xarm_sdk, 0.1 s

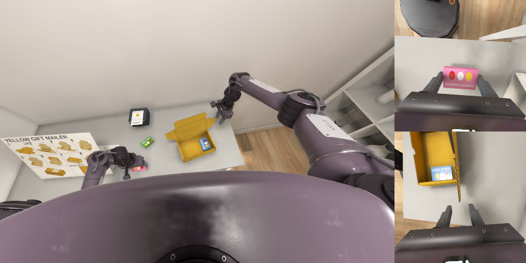R 556 -172 145, -8 19 -98, 96 29 -2, 40. L 318 323 69, 0 0 -100, -7 100 0, 79. Base. Camera 119 -3 841, 46 -3 -89, -7 -100 0
right.set_servo_cartesian([555.5, -172.4, 145.2, -178.6, -11.9, 106.8])
right.set_gripper_position(310)
left.set_servo_cartesian([317.9, 322.8, 68.9, -179.9, 0.2, -175.8])
left.set_gripper_position(608)
base.move(0.0, 0.0, 0.0)

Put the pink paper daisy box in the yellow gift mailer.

right.set_servo_cartesian([555.8, -172.9, 145.1, -178.6, -12.0, 106.8])
left.set_servo_cartesian([323.6, 306.9, 93.5, -180.1, 0.2, -183.4])
left.set_gripper_position(593)
base.move(-0.2, 0.0, 0.0)
